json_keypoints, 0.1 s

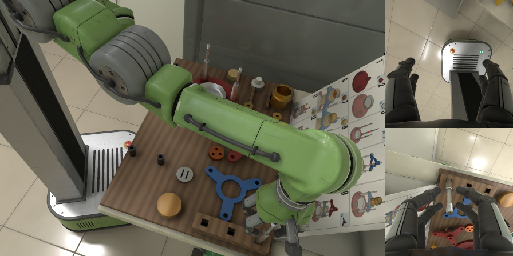R 473 -550 960, -1 0 -100, -98 21 1, 27, tips 19 -22 146, 18 22 147, -18 22 147, -18 -21 147. L 208 160 696, 0 0 -100, 0 -100 0, 126, tips 18 74 147, 18 -74 147, -18 -74 147, -18 74 147. Base. Camera 265 -697 1526, 14 57 -81, 98 -16 6
{"right": {"points": [474.1, -550.1, 1080.2, 496.3, -554.5, 960.1, 450.2, -544.7, 960.4], "thumb": [18.7, -21.6, 146.5], "index": [18.4, 21.5, 146.8], "middle": [-18.4, 21.5, 146.8], "ring": [-18.4, -21.3, 146.6]}, "left": {"points": [208.3, 159.8, 815.8, 208.1, 86.8, 695.7, 208.1, 232.9, 695.8], "thumb": [18.4, 74.0, 146.6], "index": [18.4, -74.1, 146.5], "middle": [-18.4, -74.0, 146.6], "ring": [-18.4, 74.1, 146.5]}, "base": [0.0, 0.0, 0.000]}

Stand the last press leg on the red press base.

{"right": {"points": [472.9, -549.9, 1072.1, 495.8, -554.7, 952.0, 449.6, -544.9, 952.1], "thumb": [18.7, -21.5, 146.4], "index": [18.4, 21.5, 146.4], "middle": [-18.4, 21.2, 146.5], "ring": [-18.4, -21.2, 146.3]}, "left": {"points": [208.1, 159.9, 815.7, 208.0, 86.8, 695.7, 208.0, 232.9, 695.7]}}
